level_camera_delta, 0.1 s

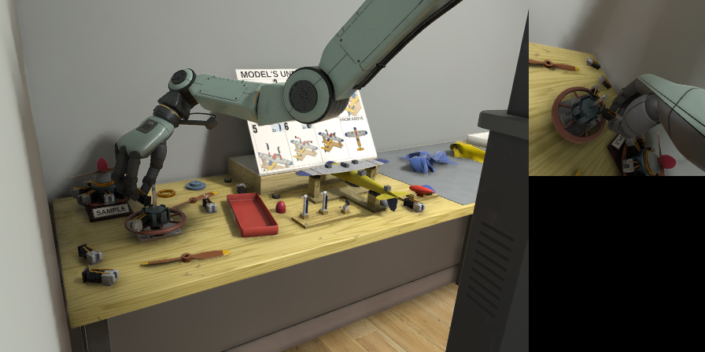R -274 311 831, -21 98 0, -53 -12 -84, 15, tips 20 41 148, 31 74 149, 8 75 150, -14 51 68. Camera 1196, 1 31 95, 100 -2 0

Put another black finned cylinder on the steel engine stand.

R500502501499498500485t502531487i498484494m499483492r500501500
